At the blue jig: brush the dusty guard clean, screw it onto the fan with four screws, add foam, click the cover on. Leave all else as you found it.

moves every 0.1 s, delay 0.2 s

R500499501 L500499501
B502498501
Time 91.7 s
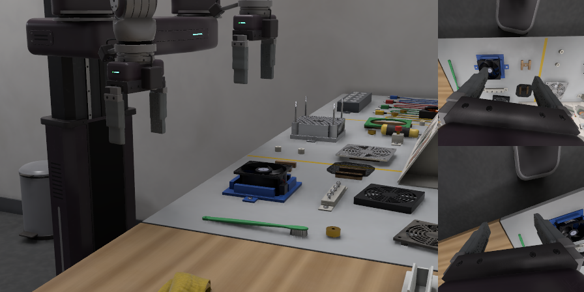C514 R464555493500600500557500582094e457430506 L518538546500600500557500582094e503420580

B508492504
B515484508
B523476512
B530469516
R500501497 L500501497 B537463519
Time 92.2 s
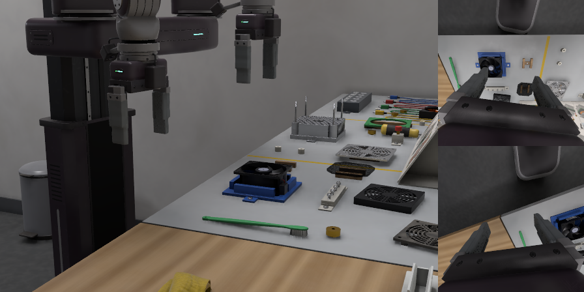C514 R468555487500600499556500583094e460430498 L520538541500600500555500584094e505420573

B541458521
B545455523
B546453524
B547452524
B547453524
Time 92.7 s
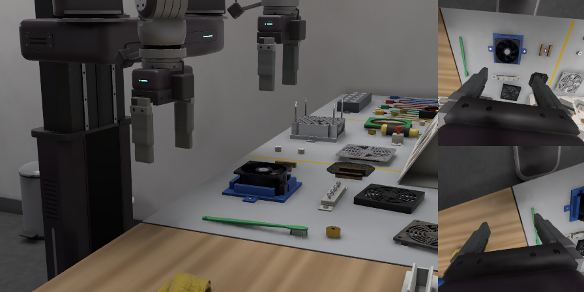C514 R483555457500600500549500587094e474430468 L530538515500600501548500588094e513421547

B545455523
B541458522
B536463519
B531469516
B524475512
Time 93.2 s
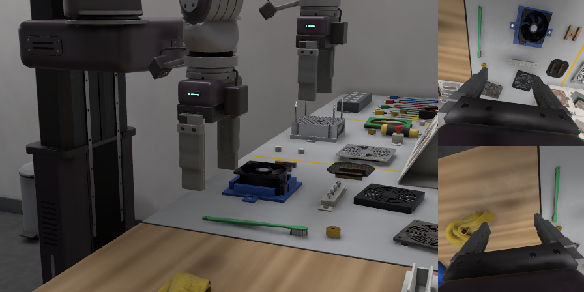C514 R501556428500600500541500591094e490430439 L543538489499600501540499591094e523420521

B517482509
B509491505
hold
hold
hold
